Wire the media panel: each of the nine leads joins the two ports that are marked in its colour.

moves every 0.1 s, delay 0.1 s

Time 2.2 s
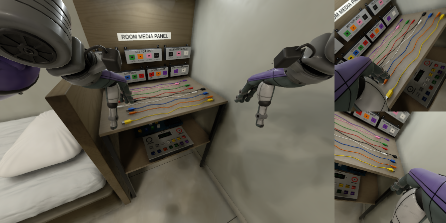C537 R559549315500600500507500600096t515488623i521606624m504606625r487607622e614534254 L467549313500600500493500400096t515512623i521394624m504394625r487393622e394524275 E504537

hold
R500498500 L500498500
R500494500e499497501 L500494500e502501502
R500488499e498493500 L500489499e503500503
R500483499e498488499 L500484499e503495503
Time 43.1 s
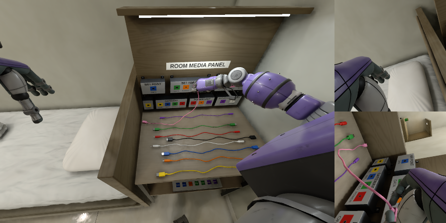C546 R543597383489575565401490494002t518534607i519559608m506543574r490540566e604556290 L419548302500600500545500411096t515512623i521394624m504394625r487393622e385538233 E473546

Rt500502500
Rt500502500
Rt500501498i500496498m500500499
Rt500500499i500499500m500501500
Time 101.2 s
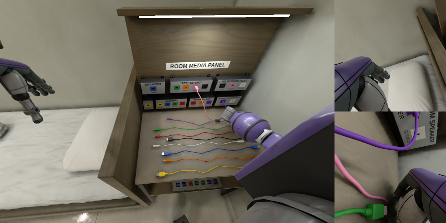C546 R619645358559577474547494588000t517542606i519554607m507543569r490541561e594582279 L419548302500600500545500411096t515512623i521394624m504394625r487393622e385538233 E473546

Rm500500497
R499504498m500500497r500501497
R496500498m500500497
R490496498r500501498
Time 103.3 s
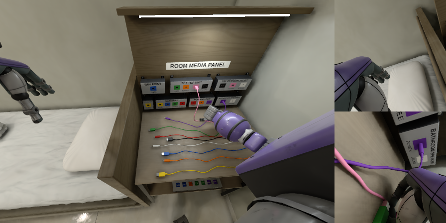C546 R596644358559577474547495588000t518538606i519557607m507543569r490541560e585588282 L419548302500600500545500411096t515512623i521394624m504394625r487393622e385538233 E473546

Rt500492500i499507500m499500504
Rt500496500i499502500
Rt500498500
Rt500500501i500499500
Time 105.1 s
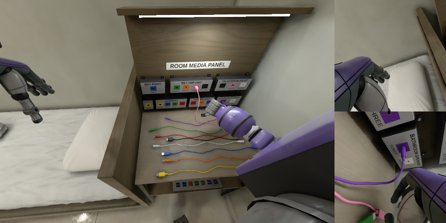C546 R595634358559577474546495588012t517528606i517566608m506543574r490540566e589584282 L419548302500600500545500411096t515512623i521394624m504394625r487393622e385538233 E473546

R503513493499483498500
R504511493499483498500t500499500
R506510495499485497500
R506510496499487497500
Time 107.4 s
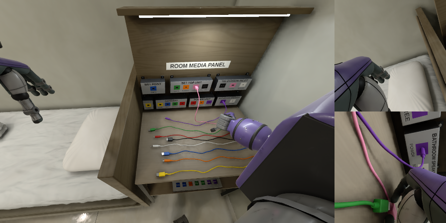C546 R604645358568573495513495599012t516527606i517566608m506543574r490540566e599579274 L419548302500600500545500411096t515512623i521394624m504394625r487393622e385538233 E473546

Ri501495500
Ri501494500
Rt501502500i500494500
Rt501503500i500497499
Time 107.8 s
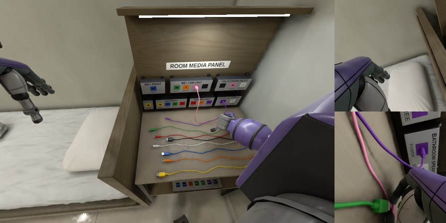C546 R604644358568573495513495599006t517531606i518561608m506543574r490540566e599579274 L419548302500600500545500411096t515512623i521394624m504394625r487393622e385538233 E473546

Rt501504498i501495497m500500499r500501499
Rt502510495i502490493m501500497r500500497
Rt502514493i503486491
Rm500500497r500500497
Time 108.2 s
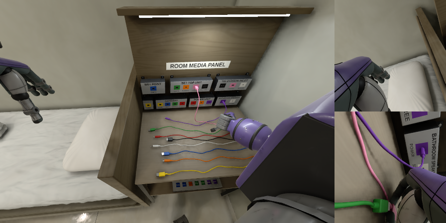C546 R604645358568573495513494599004t517532606i518559608m506543573r490540565e599579274 L419548302500600500545500411096t515512623i521394624m504394625r487393622e385538233 E473546

Rt502515493i503484491m500500497r500500497
Rm500500497
Rm500500497r500501497
hold
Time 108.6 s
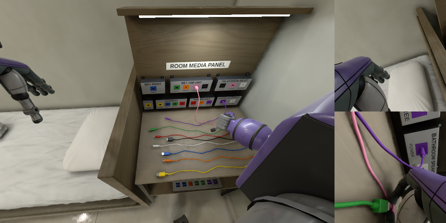C546 R604644358568573495513494599004t517533606i519559608m506543569r490540561e599579274 L419548302500600500545500411096t515512623i521394624m504394625r487393622e385538233 E473546

R500501499t502515492i502484490m500500497r500501497
R499492499
R499479497499499500500m500500497r500501498
R497463494499495499500t501511494i502487493m500501497r500501498
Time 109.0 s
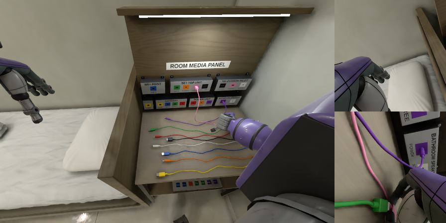C546 R604642357568573495513495599004t517533607i518559609m506543566r490541557e601577274 L419548302500600500545500411096t515512623i521394624m504394625r487393622e385538232 E473546

R492455489498491498500t501506496i502492495
R484453485496486498500t501508495i502490494r500501499
R475455483494482497500t501509495i503489493m500501499
R466464485494481498500t501511494i503487493
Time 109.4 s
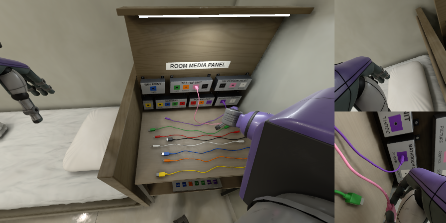C546 R599624353570571503498498600004t518533607i518559609m506544563r490543556e612560272 L419548302500600500545500411096t515512623i521394624m504394625r487393622e385538233 E473546

R461472490494481498500t501513493i503486491e508472507
R459480494494481498500t501514492i501485490e502478513
R459486498494480499500i501484490e498482516
R459490500494480500500t501515492
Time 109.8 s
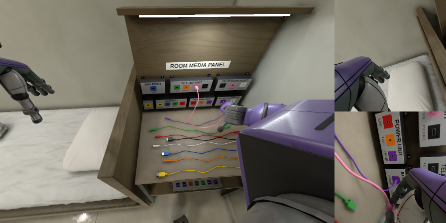C546 R584614349570570517470507595005t518533607i518559609m506545562r490543555e614551276 L419548302500600500545500411096t515512623i521394624m504394625r487393622e385538233 E473546

R462494502494481500500t501513492i503485491
R463495503495481500500t501515492i504484490
R464496503495481501500
R465497503494480502500t501513493i503485491
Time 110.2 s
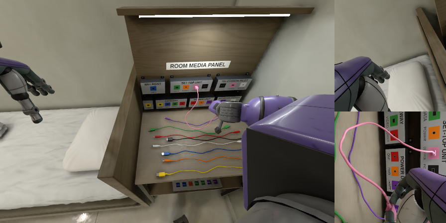C546 R570611350565571528449513585005t518533607i519559609m506545562r490543555e612547281 L419548302500600500545500411096t515512623i521394624m504394625r487393622e385538233 E473546

R467497504494480502500t501514492
R468497504495480502500t501515492i504484490
R468498503495481503500
R468498503496481503500
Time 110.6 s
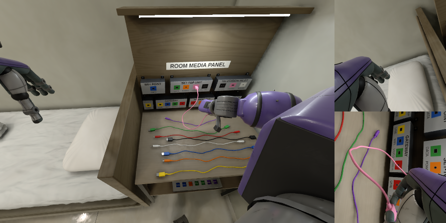C546 R555610352554575539427518566005t518533607i518559609m506545562r490543555e611548284 L419548302500600500545500411096t515512623i521394624m504394625r487393622e385538233 E473546

R468498503496481504500
R469497503496480504500
R469497503496480505500t500513493i503485491
R469498503497480505500t501515491i504484489
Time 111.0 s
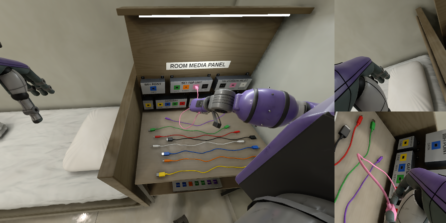C546 R540609354536580548409517539005t518533607i518559609m506545562r490543555e608553286 L419548302500600500545500411096t515512623i521394624m504394625r487393622e385538233 E473546

R469499503498481505500
R468500503498481505500
R467501503498480505500
R467501503499480505500
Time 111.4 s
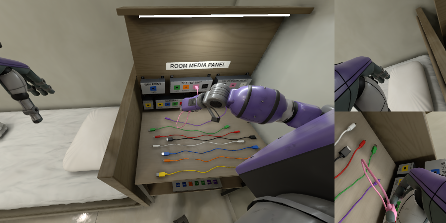C546 R528609355519583552402512516005t517533607i518559609m506545562r490543555e605557289 L419548302500600500545500411096t515512623i521394624m504394625r487393622e385538233 E473546

R467502504500480506500
R466505504501480506500
R466507504501481506500
R463509505501481506500
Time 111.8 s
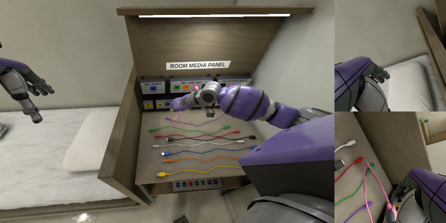C546 R511610357495584554401504484005t517533607i518559609m506545562r490543555e595566294 L419548302500600500545500411096t515512623i521394624m504394625r487393622e385538233 E473546

R462511506502480506500
R461515507503480505500
R461519508503480505500t500513493i503485491
R460523510504481505500t500511494i503486492
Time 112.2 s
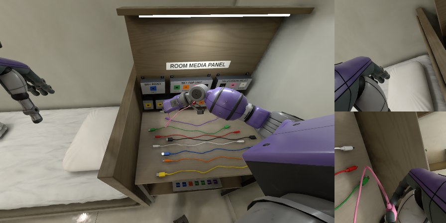C546 R495615359473582551409497458005t517533607i518559609m506545562r490543555e581575300 L419548302500600500545500411096t515512623i521394624m504394625r487393622e385538233 E473546

R460529511504481505500t500509495i502488493
R463535513505481504500t500507496i501490494
R469540513505482504500t501509495i503488493
R477541511504485503500t501511494i503487492
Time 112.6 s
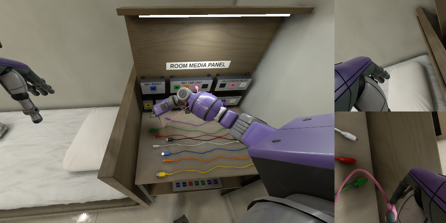C546 R478628364455576546424494435005t516533607i518559609m506545562r490543555e559582304 L419548302500600500545500411096t515512623i521394624m504394625r487393622e385538233 E473546

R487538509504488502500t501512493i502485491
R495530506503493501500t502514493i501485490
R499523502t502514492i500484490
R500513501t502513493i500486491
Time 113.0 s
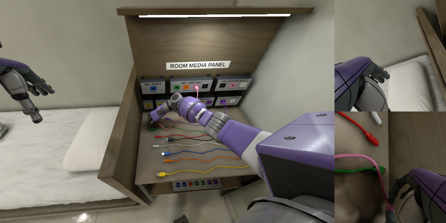C546 R473641366445573541435494424004t516533607i520559609m506545562r490543555e544582306 L419548302500600500545500411096t515512623i521394624m504394625r487393622e385538233 E473546

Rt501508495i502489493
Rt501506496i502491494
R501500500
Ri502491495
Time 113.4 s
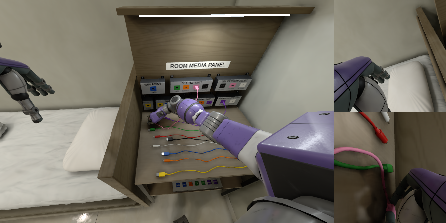C546 R472643367446573542435495424005t517533607i518559609m506545562r490543555e543582307 L419548302500600500545500411096t515512623i521394624m504394625r487393622e385538233 E473546

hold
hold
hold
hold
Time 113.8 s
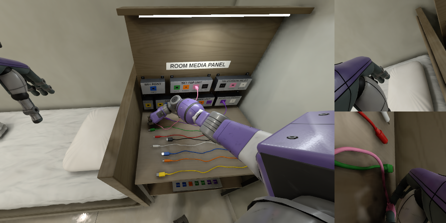C546 R473643366446573542435495424005t517533606i519559609m506545562r490543555e543582306 L419548302500600500545500411096t515512623i521394624m504394625r487393622e385538233 E473546

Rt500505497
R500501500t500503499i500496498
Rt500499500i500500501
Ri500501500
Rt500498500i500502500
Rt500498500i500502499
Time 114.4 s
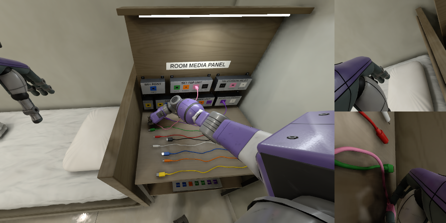C546 R473644366446573542435495424006t517532607i518560610m506545562r490543555e543582306 L419548302500600500545500411096t515512623i521394624m504394625r487393622e385538233 E473546

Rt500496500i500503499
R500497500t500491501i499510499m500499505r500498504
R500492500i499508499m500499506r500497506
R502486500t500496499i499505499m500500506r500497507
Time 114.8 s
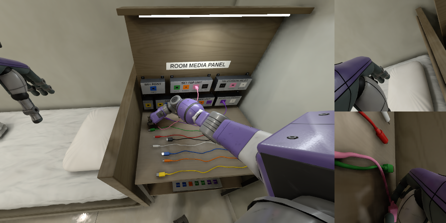C546 R473643366446573542435495424013t517527607i518565608m506545563r490542556e543582306 L419548302500600500545500411096t515512623i521394624m504394625r487393622e385538233 E473546

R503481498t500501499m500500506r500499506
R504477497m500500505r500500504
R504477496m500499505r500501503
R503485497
